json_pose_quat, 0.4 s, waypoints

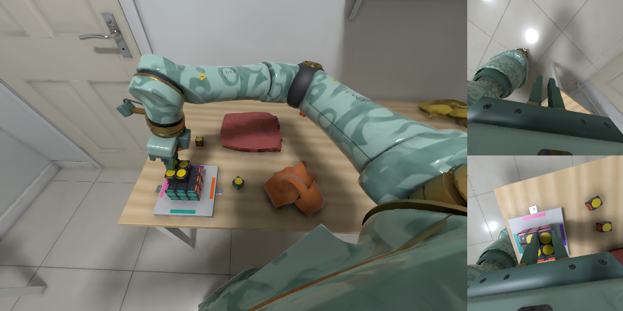R 494 -17 117, 12 19 -97, 85 -52 0, 26. L 373 311 182, -1 0 -100, 100 -8 -1, 12. Base. Head -30 52. Camera 203 -37 450, 53 -31 -79, -50 -87 0
{"right": {"position": [0.494, -0.017, 0.117], "rotation": [0.054, -0.867, -0.485, -0.099], "gripper": 0.026}, "left": {"position": [0.373, 0.311, 0.182], "rotation": [0.004, -0.735, -0.678, 0.003], "gripper": 0.012}, "base": [0.000, 0.000, 0.000], "head": [-0.522, 0.909]}

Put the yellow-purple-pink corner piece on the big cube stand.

{"right": {"gripper": 0.036}}
